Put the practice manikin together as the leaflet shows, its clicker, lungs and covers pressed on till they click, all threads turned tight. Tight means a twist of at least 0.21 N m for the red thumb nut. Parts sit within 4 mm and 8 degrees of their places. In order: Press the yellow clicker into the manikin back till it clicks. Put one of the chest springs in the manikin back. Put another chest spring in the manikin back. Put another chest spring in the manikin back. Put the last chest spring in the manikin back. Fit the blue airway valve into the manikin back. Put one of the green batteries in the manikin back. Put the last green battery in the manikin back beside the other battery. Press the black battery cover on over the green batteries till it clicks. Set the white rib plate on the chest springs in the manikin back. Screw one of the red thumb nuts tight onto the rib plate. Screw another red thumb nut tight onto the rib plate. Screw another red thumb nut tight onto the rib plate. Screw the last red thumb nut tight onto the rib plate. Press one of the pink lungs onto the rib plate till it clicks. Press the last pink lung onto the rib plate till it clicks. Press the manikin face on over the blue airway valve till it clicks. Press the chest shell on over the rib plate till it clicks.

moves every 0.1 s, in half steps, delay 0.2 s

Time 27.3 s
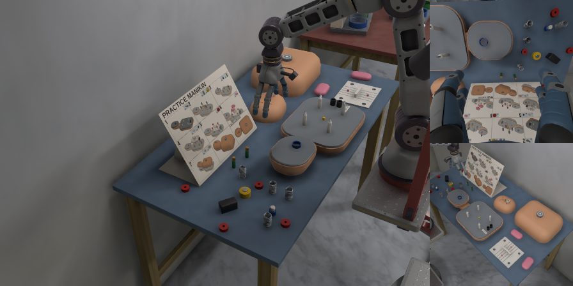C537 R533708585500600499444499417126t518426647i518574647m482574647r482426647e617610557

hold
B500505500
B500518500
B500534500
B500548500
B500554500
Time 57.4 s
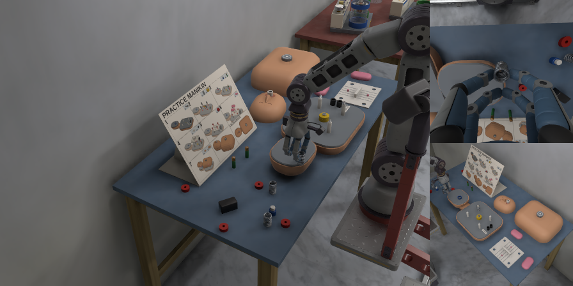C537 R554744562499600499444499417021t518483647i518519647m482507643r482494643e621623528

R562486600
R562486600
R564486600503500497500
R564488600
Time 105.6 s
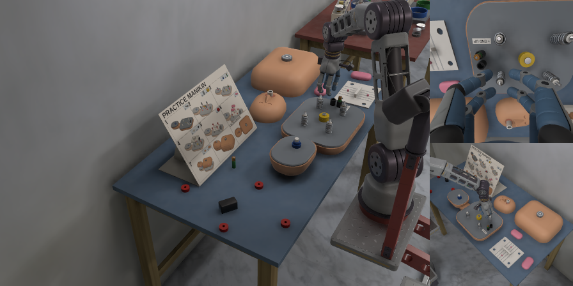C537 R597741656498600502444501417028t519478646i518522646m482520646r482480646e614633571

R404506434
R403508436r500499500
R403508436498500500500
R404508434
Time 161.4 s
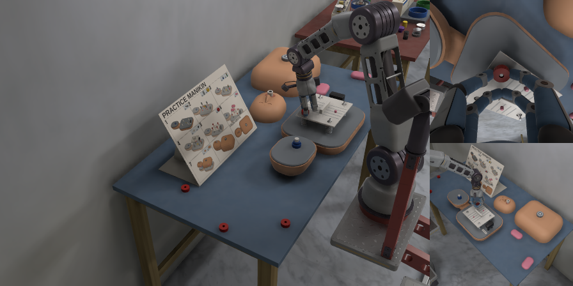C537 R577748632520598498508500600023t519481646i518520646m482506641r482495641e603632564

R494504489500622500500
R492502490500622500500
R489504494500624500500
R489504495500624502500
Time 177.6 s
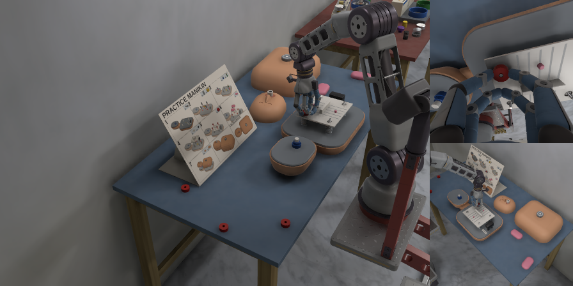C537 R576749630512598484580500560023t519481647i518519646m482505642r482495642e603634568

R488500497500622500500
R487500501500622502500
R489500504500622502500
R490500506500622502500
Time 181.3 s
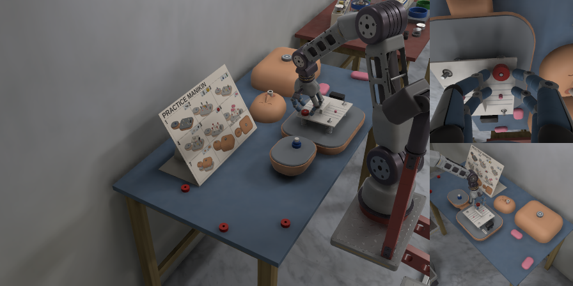C537 R576749636510598517415500552038t519474647i518527646m482526646r482474647e606630558

hold
hold
hold
R500502500500502500500t500504500i500497500m500497500r500503500
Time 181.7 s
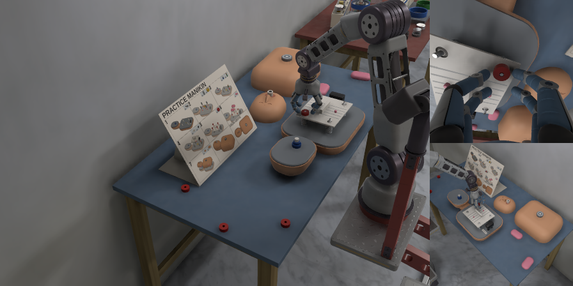C537 R575748637505598519403500525038t519474647i518527646m482526646r482474647e607629557

R500502500500504500500t500507500i500494500m500494500r500507500
R500500500500506500500t500510500i500491500m500490500r500510500
R500498500500510500500t500505500i500490500m500495500r500505500
R502500498500526500500t500500499i500501500m500495500r500505500
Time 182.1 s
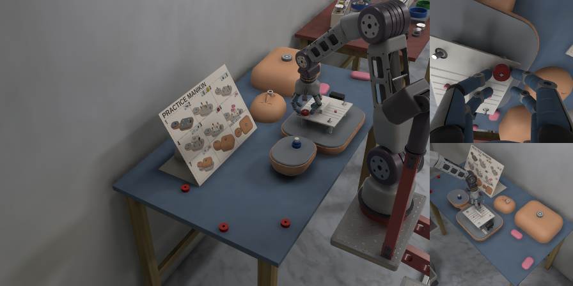C537 R575749637505598519404500526029t519478647i518524646m482523646r482478647e607629558

R505500497500548500500t500506498i500494498m500495498r500505498
R507500495500580500500t500516494i500482493m500483493r500517493
R510500494500604502500t500517494i500477492m500482492r500519492
R508500492500618502500t500512496i500483494m500491496r500509496
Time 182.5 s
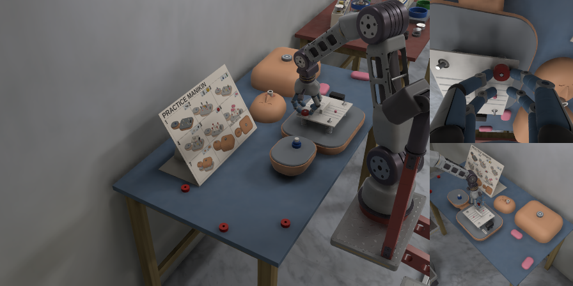C537 R576748636510598517413500549026t519480647i518522647m482515646r482485646e606629558

R506500489500624500500t500514495i500481493m500495498r500505498
R505500487500626500500t500515495r500506498
R501500486502626500500t500517493i500478491m500491496r500509496
R499500487502626500500t500519492i500475489m500488495r500512494
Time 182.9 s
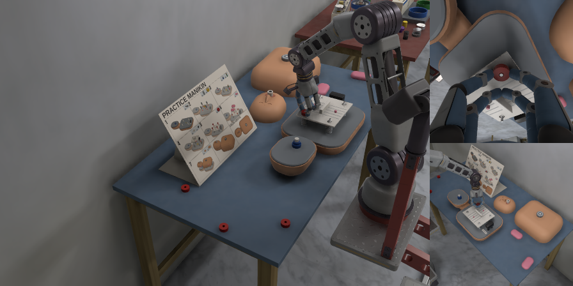C537 R577749634519598504477500597024t518481647i518521647m482506642r482494642e604631562

R496500489500626500500t500521491i500471487m500486493r500514492
R494500490500626502500t500524489i500469485m500483491r500517490
R492500492500626502500i500468485m500483490
R489500494502626500500i500469485
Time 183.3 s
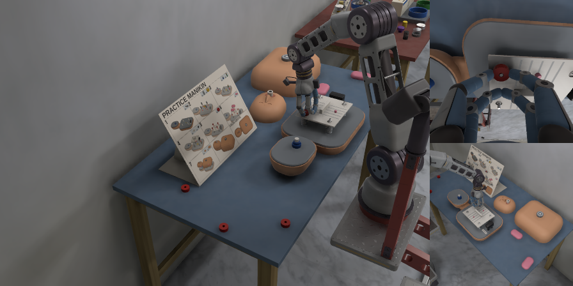C537 R577749630516598488560500580023t518481647i518520646m482506642r482495642e602633567

R489500495502628500500
R488500499502628500500
R489500502500624502500
R491500502500598502500
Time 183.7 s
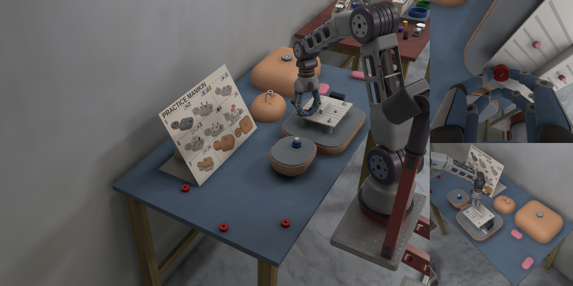C537 R574749629501598480600500505023t517481647i518519646m482505642r482495642e604634569

R496498501500568500500
R498500502500538500500
hold
Ri499470486
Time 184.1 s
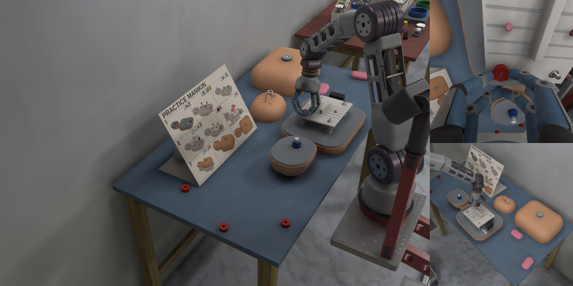C537 R571749630490598483585500448023t516480647i518519646m482505642r482495642e607633567

Ri499470486
Rt501520492i499475490m500486493r500514493
R501498496t500508498i499490497m500495498r500506498
Rt500499500i500500501m500501500r500500501
R501496496i500501500r500499500
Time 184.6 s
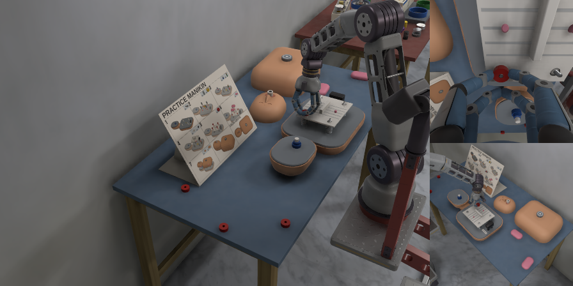C537 R571749630489598483583500444023t518481647i518519646m482505642r482495642e607633567

R498494498t500500499
R498480498t500501499i500501499m500500499r500499499
R499462494t500499499i500502499m500502499r500498499
R493454466502494500500t500495500i500506500m500509502r500491502
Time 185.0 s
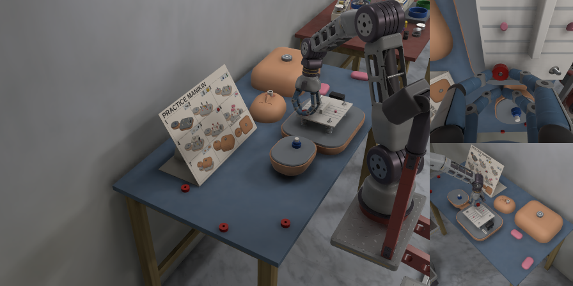C537 R571748630489598483583500444028t518478647i518521647m482507642r482493643e607632567

R484462433502488500500t500492500i500510501m500517504r500483504
R477478407502482500500t501494500i500508501m500517504r500482504
R475492398502478498500t501497500i500504501m500513503
R474504394502472498500m500508502r500492501
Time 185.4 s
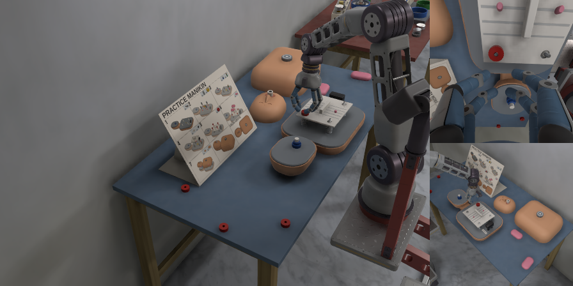C537 R569740621490598484586501449039t518472647i518527647m482518644r482482645e609629558

R474510394502468498500i500499500m500504501
R474512394502464500500
R474512394502464500500m500501500
R474512396500464500500
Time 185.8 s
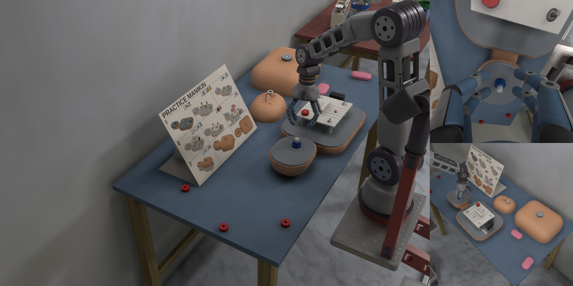C537 R564740599494599485594501467043t519471647i518530647m482528647r482472646e612625545

R474514396500464498500
R474514396500462500500
R474512396500462500500
R474512396498462500500
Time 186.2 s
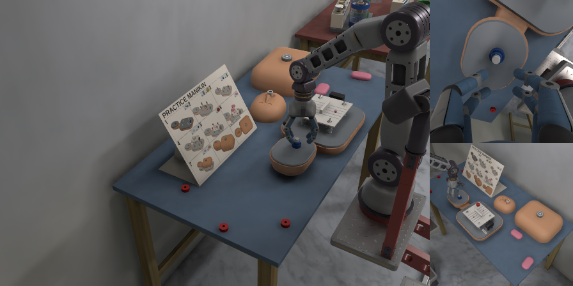C537 R559743577499599485600500493043t519471647i518529647m482528647r482472646e615624535

R474512396498464500500
R474514396498464500500
R472512396498462500500
R472512396496462499500
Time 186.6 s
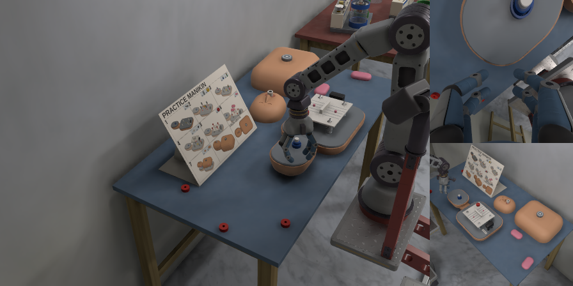C537 R554745556503599485598499519042t519471647i518529647m482528647r482472646e617624530

R472512396496464499500
R472516396496464499500
R472520396496464499500
R473528398494464499500
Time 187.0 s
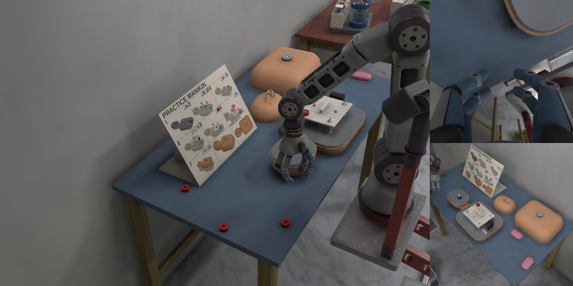C537 R548748534508599486590499544042t519471647i518529647m482528647r482472646e615624529

R474538402494466499500
R475554417494472499500
R480564434496480501500
R487562458496490501500
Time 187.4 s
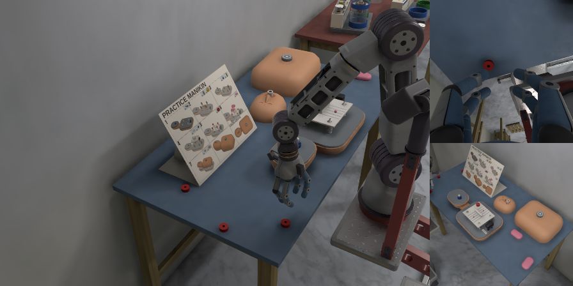C537 R544755514513598487576499565042t519471647i518529647m482528647r482472646e605625526

R494548480
R497528495498500500500
hold
hold
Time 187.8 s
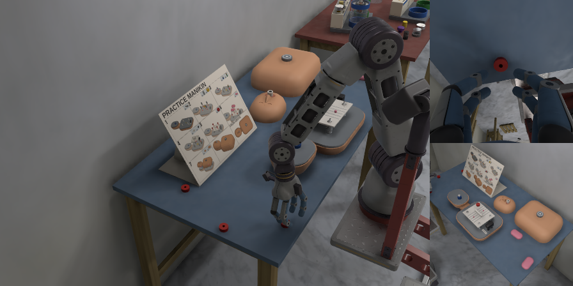C537 R542766507514598486571500570042t519471647i518529647m482528647r482472646e591628523

hold
R500500500
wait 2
R500516500
R498530502
R498534502
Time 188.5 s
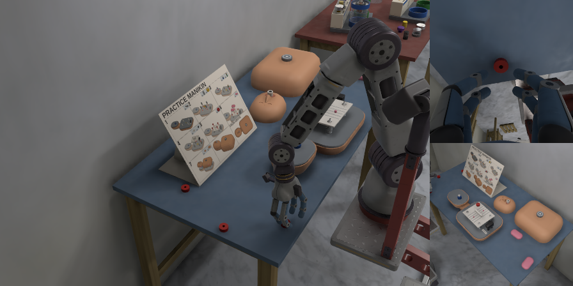C537 R542766507514598486571500570042t519471647i518529647m482528647r482472646e590629523

R500526500
R502516500
R500506500
hold
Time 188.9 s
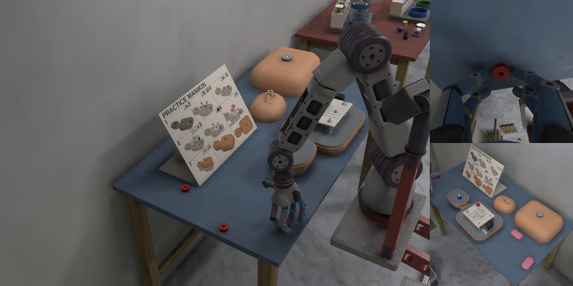C537 R541773507514598486571500570042t519471647i518529647m482528647r482472646e584631522

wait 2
Rt500504500i500496500m500496500r500503500
R500502502t500508500i500492500m500493500r500507500
Rt500510500i500489500m500490500r500510500
Rt500511500i500489500m500489500r500511500
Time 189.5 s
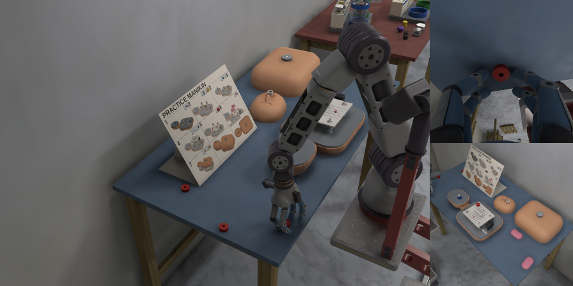C537 R541773507514598486571500570039t519473647i518527647m482527647r482473646e584631522

Rt500506498i500491497m500491497r500508498
Rt500514494i500480491m500482492r500517493
Rt500521490i500468484m500474486r500526487
Rt500522490m500477488r500523488
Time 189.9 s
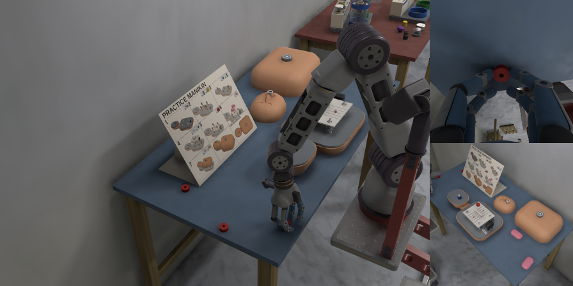C537 R541773507514598486571500570025t519480647i518521647m482515645r482484646e584631522

Rt500524489i500467484m500483492r500517491
hold
R500492500
R500480500
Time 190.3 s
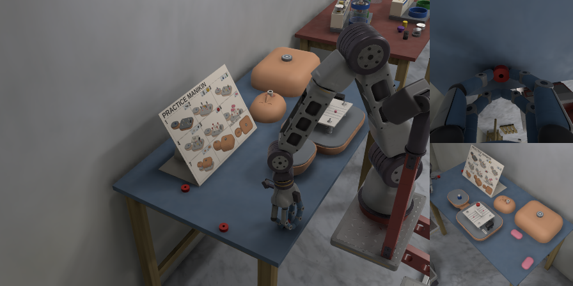C537 R541773507514598486571500570023t519481646i518520646m482505641r482494641e583631522

R500458502
R502440509500498500500
R516428532500490500500
R530430560502482500500
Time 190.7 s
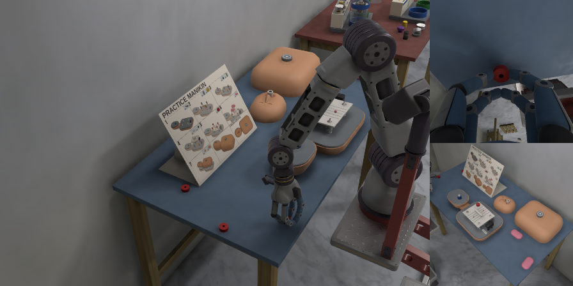C537 R541768507514598486571500570023t519481646i518520646m482504641r482494641e587630523

R542444581502464500500
R544460589500448498500
R544476589500438498500
R543484585502434498500
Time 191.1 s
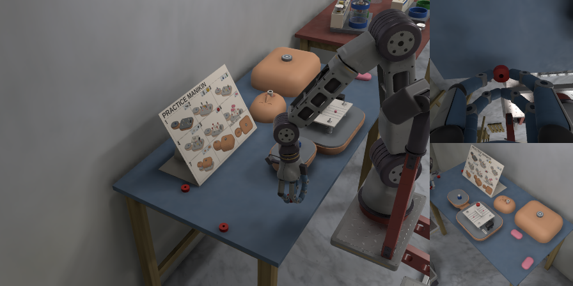C537 R548755520515598488557501582023t519481646i518520646m482504641r482494641e603625526

R543488583502430498500
R541488583502430498500
R541490583502430498500
R541490583502430498500
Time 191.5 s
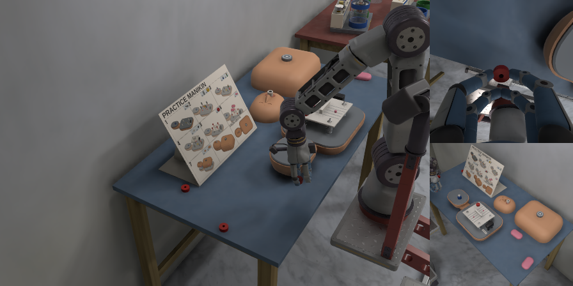C537 R556751537519598496515501599023t519481646i518520646m482504641r482494641e612624528

R543490583502430498500
R543490583502430498500
R541490583502430498500
R541490583502430498500
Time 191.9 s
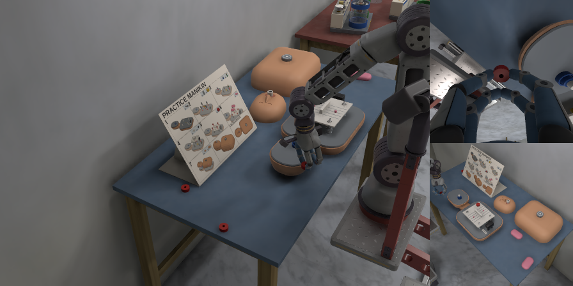C537 R565748555519598506467500595023t519481646i518520646m482504641r482494641e620623528

R544490581502430498500
R543488583500430498500
R543488583500430498500
R543490583502430498500
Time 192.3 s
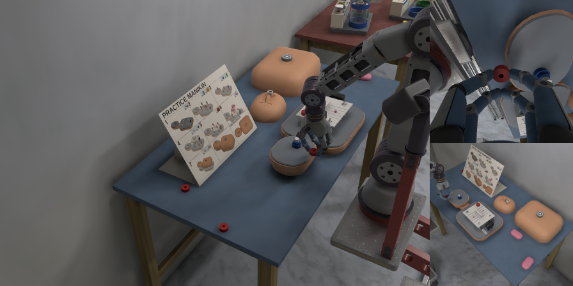C537 R573746572513598514427500568023t519481646i518520646m482504641r482494641e627623525

R543490583502432498500
R541490583502432498500
R541490583500432498500
R541490583500432498500
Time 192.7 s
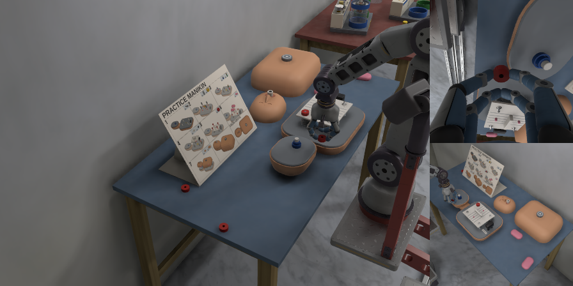C537 R582744589505598519404500527023t519481646i518520646m482504641r482494641e629624521

R539490582502434498500
R542488581502434498500
R542488581500434498500
R543488583500432498500
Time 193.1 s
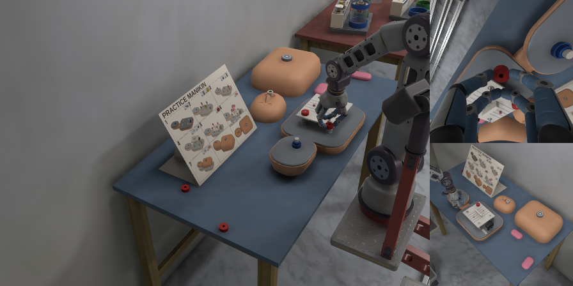C537 R590742605496598519402500480023t519481646i518520646m482504641r482494641e625623523

R541490585500430498500
R543490585502430498500
R544492589500432498500
R547492592500434500500
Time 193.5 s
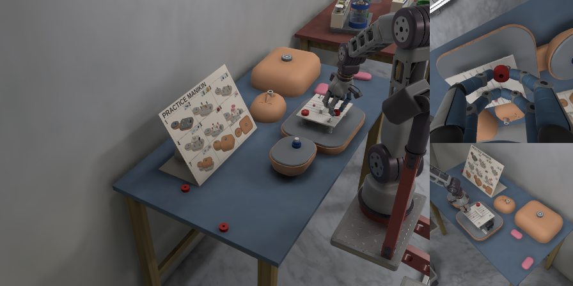C537 R598739622488598515422500438023t519481646i518520646m482504641r482494641e622624534

R547502594500444500500
R546510590502458498500
R534522571502474498500
R521526544
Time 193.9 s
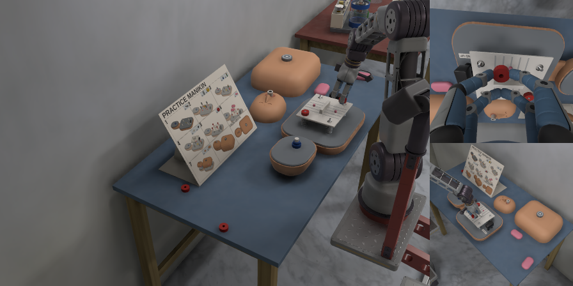C537 R608739641482598509454499411023t519481646i518520646m482504641r482494641e622626552

R508520518
R503510505500500500500
R500502500
hold
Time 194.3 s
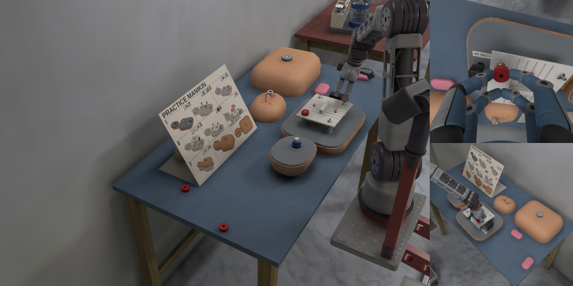C537 R612743649481598508462500408023t519481646i518520646m482504641r482494641e623630564

hold
R500504500
R500508500
R500510500
R500510500
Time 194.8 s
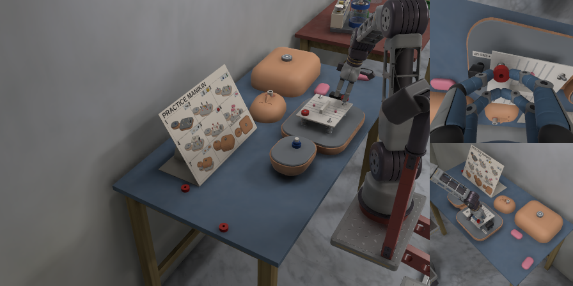C537 R612744649481598508462500408023t519481646i518520646m482504641r482494641e623630564

R500512500
R500512500
hold
hold
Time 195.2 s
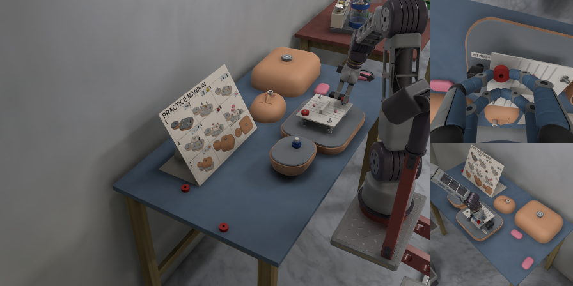C537 R612746649481598508462500408023t519481646i518519646m482504641r482494641e623630565

hold
R500504500
R500508500
R500510500
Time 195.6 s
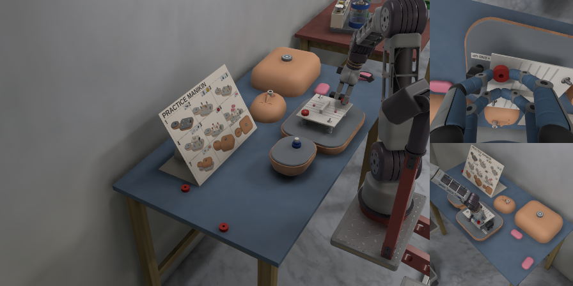C537 R612747649481598508462500408023t519481646i518519646m482504641r482494641e623631566

R500508500500504500500
R500504502500522500500
R501502504500546500500
R505502507500574500500
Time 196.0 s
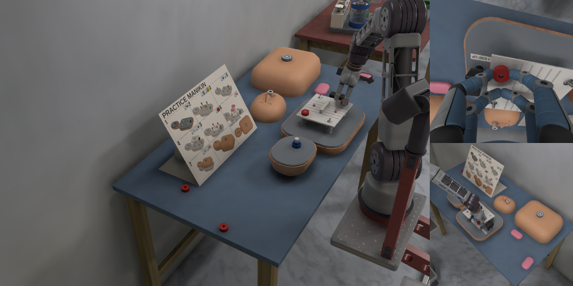C537 R612748649481598508461500408022t519481646i518519646m482504641r482494641e623631567

R507502508502594500500
R509502506502602500500
R509502504502600502500
R509502504500598502500
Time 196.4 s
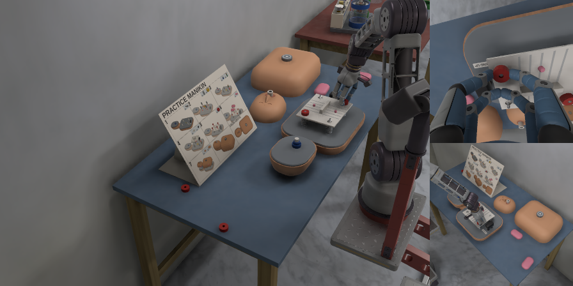C537 R613748651487598515424500435023t519481646i518520646m482504641r482494641e623630564

R512502503500598500500
R512502501500598500500
R511502498502598500500
R511502496502600500500
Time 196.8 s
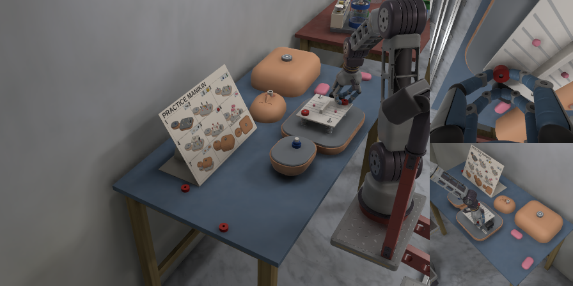C537 R616748651500598519400500498022t518481646i518520646m482504641r482494641e621630563

R511502494502602500500
R510502492500608500500
R510502490500614500500
R507502487500618500500
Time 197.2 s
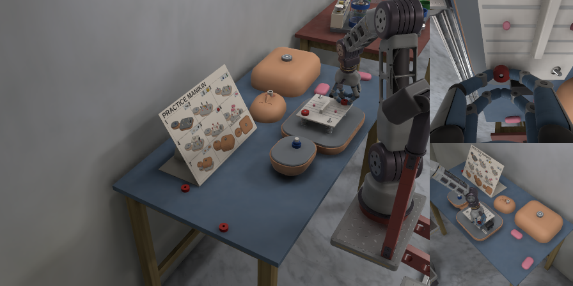C537 R618748650512598516422500563022t518481646i518520646m482504641r482494641e619630564

R505502487502620500500
R503502486502622500500
R501502486500622500500
R497502487500622502500
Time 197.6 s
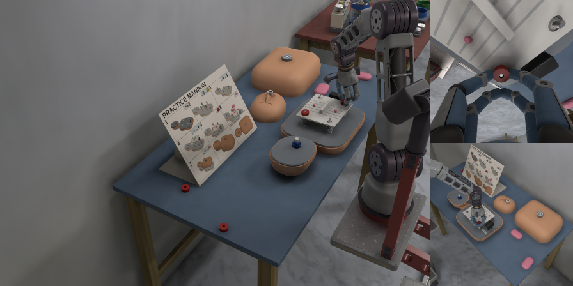C537 R619748648520598502492500600022t519481646i518520646m482504641r482494641e618632569

R494502489500622502500
R492502490500622500500
R490502492500622500500
R489502494500622500500
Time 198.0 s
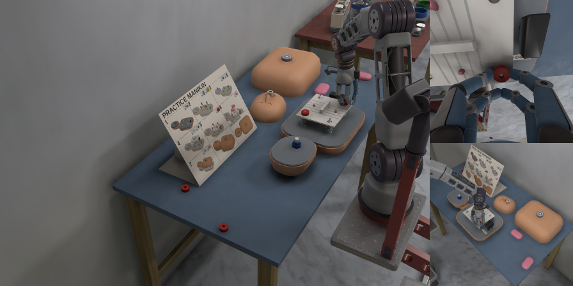C537 R618748645514598487569500572022t519481646i518520646m482504641r482494641e618634574

R489502495500622502500
R488502499500622502500
R487502501500622502500
R489502506500622500500
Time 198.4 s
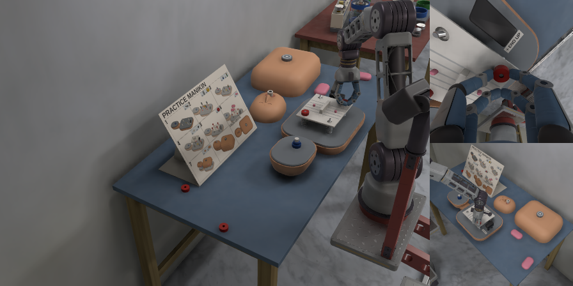C537 R615748644499598480600500495022t519481646i518520646m482504641r482494641e620635576

R490502506500622500500
R492502508502622502500
R494502509502612502500
R496502507500586502500
